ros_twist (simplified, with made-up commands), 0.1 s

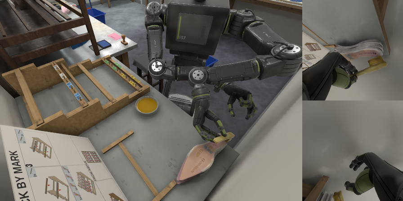R 429 282 871, 96 6 -28, -3 99 10, 41, tips 15 19 124, 23 74 125, 6 75 125, -10 40 66, -21 39 60. L 590 187 922, 55 83 -10, -53 45 72, 4, tips 13 -37 124, 21 -54 127, 4 -58 124, -12 -60 122, -28 -65 110. Base. Camera 901 40 1387, -63 -21 -75, -31 95 -1

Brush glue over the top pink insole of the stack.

right_twist: {linear: {x: 0.000, y: 0.000, z: 0.000}, angular: {x: 0.00, y: 0.00, z: 0.00}}
right_gripper: {position: 0.041}
right_thumb: {thumb_x: 0.000, thumb_y: 0.000, thumb_z: 0.000}
right_index: {index_x: 0.000, index_y: 0.000, index_z: 0.000}
right_middle: {middle_x: 0.000, middle_y: 0.000, middle_z: 0.000}
right_ring: {ring_x: 0.000, ring_y: 0.000, ring_z: 0.000}
right_little: {little_x: 0.000, little_y: 0.000, little_z: 0.000}
left_twist: {linear: {x: 0.067, y: -0.045, z: -0.009}, angular: {x: 0.00, y: 0.00, z: 0.00}}
left_gripper: {position: 0.000}
left_thumb: {thumb_x: 0.000, thumb_y: 0.000, thumb_z: 0.000}
left_index: {index_x: 0.000, index_y: 0.000, index_z: 0.000}
left_middle: {middle_x: 0.009, middle_y: 0.010, middle_z: -0.001}
left_ring: {ring_x: 0.000, ring_y: 0.000, ring_z: 0.000}
left_little: {little_x: 0.000, little_y: 0.000, little_z: 0.000}
cmd_vel: {linear: {x: 0.000, y: 0.000}, angular: {z: 0.00}}
